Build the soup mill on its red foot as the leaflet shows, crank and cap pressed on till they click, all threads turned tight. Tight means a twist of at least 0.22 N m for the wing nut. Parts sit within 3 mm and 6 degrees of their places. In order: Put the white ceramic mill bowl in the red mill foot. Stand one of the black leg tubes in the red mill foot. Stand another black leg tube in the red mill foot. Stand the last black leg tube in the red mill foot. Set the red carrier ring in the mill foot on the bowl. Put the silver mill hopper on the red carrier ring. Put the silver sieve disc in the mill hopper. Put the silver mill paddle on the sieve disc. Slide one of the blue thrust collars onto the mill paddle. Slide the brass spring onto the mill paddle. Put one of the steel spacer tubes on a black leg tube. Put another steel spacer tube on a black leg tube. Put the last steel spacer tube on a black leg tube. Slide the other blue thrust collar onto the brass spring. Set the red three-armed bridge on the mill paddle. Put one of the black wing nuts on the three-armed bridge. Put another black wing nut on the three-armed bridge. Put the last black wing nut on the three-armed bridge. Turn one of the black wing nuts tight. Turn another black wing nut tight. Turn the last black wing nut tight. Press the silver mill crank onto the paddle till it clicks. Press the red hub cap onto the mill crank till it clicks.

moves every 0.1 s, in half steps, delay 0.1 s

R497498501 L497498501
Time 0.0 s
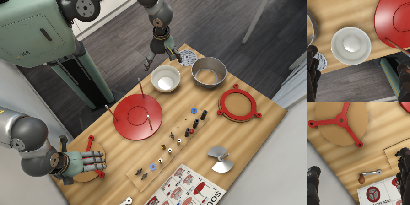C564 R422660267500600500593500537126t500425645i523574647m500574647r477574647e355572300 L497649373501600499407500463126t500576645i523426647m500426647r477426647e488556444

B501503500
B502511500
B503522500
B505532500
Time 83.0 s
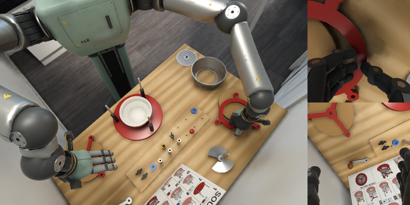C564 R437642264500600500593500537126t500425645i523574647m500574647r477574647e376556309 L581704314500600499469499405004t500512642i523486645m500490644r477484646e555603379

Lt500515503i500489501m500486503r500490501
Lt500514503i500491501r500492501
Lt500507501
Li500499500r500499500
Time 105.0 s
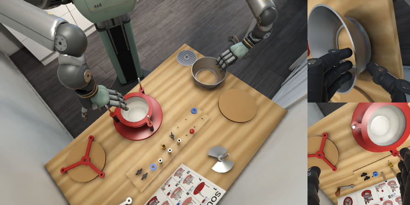C564 R443642315500600500593500537126t500425645i523574647m500574647r477574647e383556360 L578696398441576475571564529020t500521645i523481646m500483647r477483647e574604469

Lt500496500i500504500m500505500r500505500
Lt500496500i500504500m500505500r500505500
Lt500496500i500504500m500505500r500505500
Lt500496500i500504500m500505500r500506500
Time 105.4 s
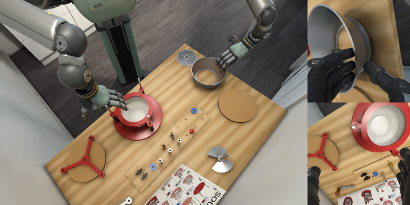C564 R443642316500600500593500537126t500425645i523574647m500574647r477574647e383556360 L578696398441576475571564529009t500516645i523486646m500489647r477489647e574604469

Lt500496501i500504501m500505500r500501500
Lt500496500i500504500m500505499
Lt500496500i500505500m500503500r500500499
Lt500499500m500501500r500502499
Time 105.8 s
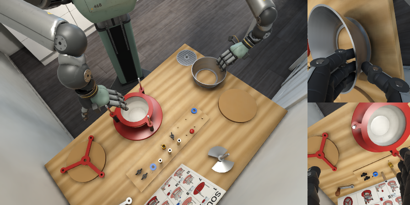C564 R443642316500600500593500537126t500425645i523574647m500574647r477574647e383556360 L578696398441576475571564528001t500512645i523490647m500494647r477490647e574604469

Lt500486493i500508496m500508496r500510496
Lt500474484i500515492m500516492r500517492
L497496501t500465475i500520489m500521488r500522489
L497480501t500467477m500519490
L497464501
L497456501
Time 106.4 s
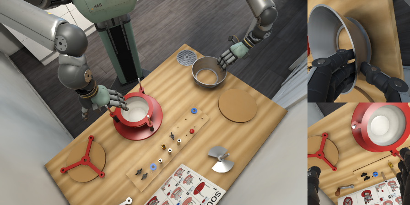C564 R443642315500600500593500537126t500425645i523574647m500574647r477574647e383556360 L578695398441577475571564529000t500510643i523492646m500496646r477492646e574604470

L496454501m500519489
L496456501
L497462501t500469480i500522489m500521489
L497476501
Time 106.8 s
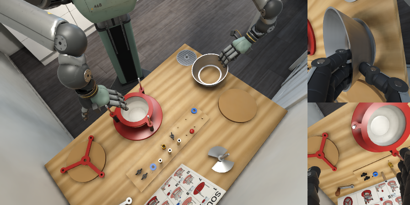C564 R443642316500600500593500537126t500425645i523574647m500574647r477574647e382556360 L578685398441577475571564529000t500508642i523490647m500494647r477491647e574600472

Lt500470481i500523487m500522488r500522488
hold
hold
R497470503 L474482490499500504500
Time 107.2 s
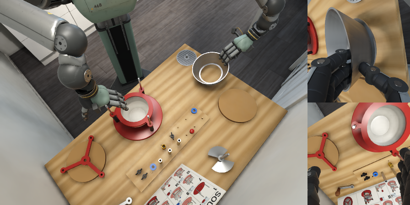C564 R443642315500600500593500537126t500425645i523574647m500574647r477574647e382556360 L578684398441577475571564529000t500508642i523490647m500494647r477491647e574600472

R497438503 L451468476498500506500
R497412503e528452538 L431454466496502505500
R495402503e537446548 L421448458
R497414503e539458544 L418444455498502506500
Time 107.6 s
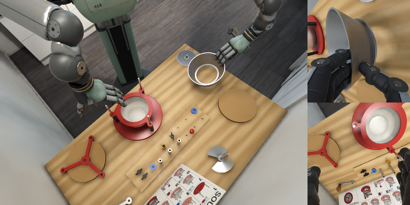C564 R443628315500600500593500537126t500425645i523574647m500574647r477574647e386547368 L567677391439575475570566527000t500508642i523490647m500494647r477491647e574599475

R497436501e535470534 L414444454498500508500t500471482i500524487m500522487
R496468499500500500500e523484520 L415446452496500505500
L416446454496502505500
R495500503 L416444454498502506500e500486475
